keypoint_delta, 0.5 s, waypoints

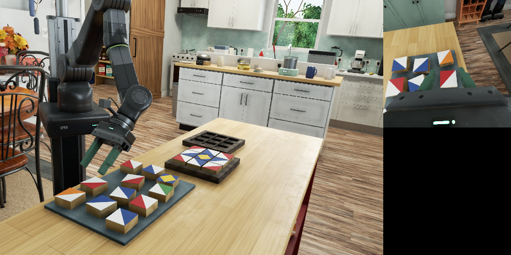R -230 341 728, -39 70 -60, -84 0 54, 58. Base. Camera 422, 2 28 96, 100 -8 0

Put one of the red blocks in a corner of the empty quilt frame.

R501541502499500500500500501
